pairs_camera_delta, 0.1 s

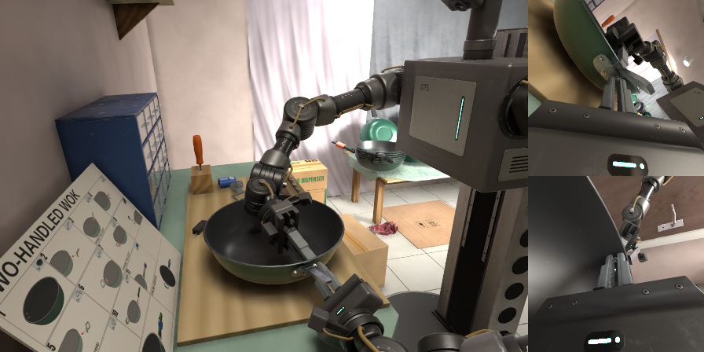R 88 164 641, 48 55 -69, 0 -78 -62, 8. L 107 183 620, -30 -41 86, 67 -73 -12, 7. Base. Camera 475, -5 -93 -36

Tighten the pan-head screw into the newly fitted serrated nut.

R: position x=+0 y=-1 z=-1 rotation rx=+3.3 ry=+3.5 rz=-4.5 grip=-8 | L: position x=+0 y=+0 z=+1 rotation rx=+0.0 ry=+0.0 rz=+0.0 grip=-7 | base forward=+0 left=+0 turn_left=+0.0
